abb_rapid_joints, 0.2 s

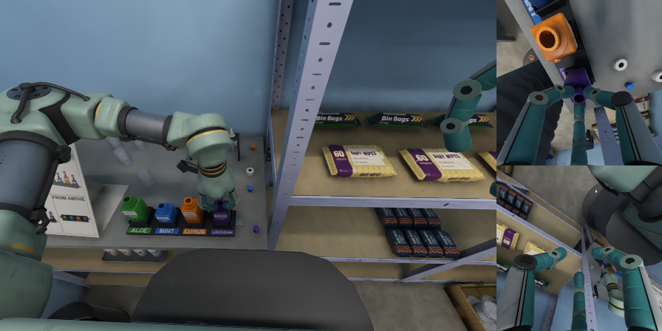R joints -29 130 89 124 -79 131 119, 228 -221 1314, 0 0 -100, -8 100 0, 45, tips 0 -31 147, 26 15 146, -26 15 146. L joints 92 29 -99 125 -124 100 76, 374 90 965, -1 1 -100, 99 17 -1, 17, tips 0 16 146, 14 -8 146, -14 -8 146. Torso joints 412. Base. Camera 103 2 1444, 65 2 -76, 4 -100 0
T_ROB_R: MoveAbsJ [-29.2,130.0,89.0,123.8,-78.9,130.7,118.9], vmax, fine, tool0;
T_ROB_R: g_MoveTo 44.9;
T_ROB_R: Set_thumb [0.0,-30.5,146.7];
T_ROB_R: Set_index [26.4,15.2,146.3];
T_ROB_R: Set_middle [-26.3,15.2,146.3];
T_ROB_L: MoveAbsJ [91.6,28.6,-99.0,125.3,-123.9,99.6,75.9], vmax, fine, tool0;
T_ROB_L: g_MoveTo 16.6;
T_ROB_L: Set_thumb [0.0,15.9,145.9];
T_ROB_L: Set_index [14.2,-8.3,145.6];
T_ROB_L: Set_middle [-14.3,-8.3,145.6];
Set_torso [412.1];
Set_base [0.0,0.0,0.0];

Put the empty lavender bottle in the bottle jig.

T_ROB_R: g_MoveTo 45.1;
T_ROB_R: Set_index [26.0,15.6,146.8];
T_ROB_R: Set_middle [-25.9,15.6,146.8];
T_ROB_L: MoveAbsJ [89.5,28.5,-100.5,124.8,-126.2,98.3,76.5], vmax, fine, tool0;
T_ROB_L: g_MoveTo 1.9;
T_ROB_L: Set_thumb [0.0,6.6,141.7];
T_ROB_L: Set_index [0.5,-1.5,138.0];
T_ROB_L: Set_middle [-1.2,-0.8,138.7];
